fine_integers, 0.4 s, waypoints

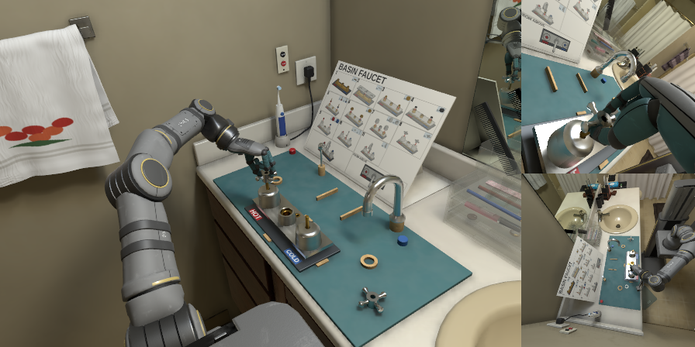R 404 -347 124, -20 -17 -96, -79 -55 26, 9, tips 13 24 104, 14 55 105, 5 37 53. Base. Camera -302 -14 630, 77 -35 -54, -47 -87 -11
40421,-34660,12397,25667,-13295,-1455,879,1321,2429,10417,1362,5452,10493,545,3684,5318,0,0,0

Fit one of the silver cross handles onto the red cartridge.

40404,-34603,11101,25724,-13172,-1435,0,1522,3724,10018,1506,4240,10120,542,3685,5384,-3,4,-1
